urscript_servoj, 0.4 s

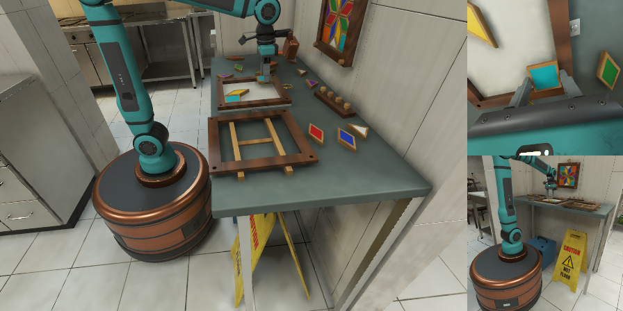R joints 4 -6 112 0 73 -2, 587 -34 899, 0 0 -100, 3 100 0, 56. Camera 396 -921 1232, 4 78 -63, 99 -10 -6
servoj([0.0651, -0.0978, 1.9562, 0.0030, 1.2825, -0.0398])
rq_move(125)

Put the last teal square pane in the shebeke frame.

servoj([0.0627, -0.0986, 1.9649, 0.0000, 1.2678, -0.0365])
rq_move(90)
